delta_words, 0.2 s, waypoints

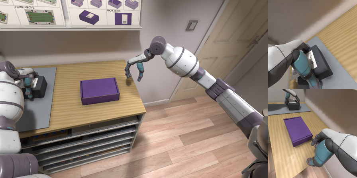R 86 608 648, 3 95 -32, -82 21 54, 58, tips 21 19 153, 29 97 155, 6 97 154. L -523 694 569, 0 100 0, 23 0 -97, 119, tips 21 24 147, 30 -134 151, 6 -126 154. Base. Camera 1630, 11 74 66, 99 -14 0

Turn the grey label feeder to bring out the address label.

R right 0 open 1t500500500i500500500m500499500 L down 1 near 1 tipaway 0 close 10t501479506i499515505m500501500 B500500500
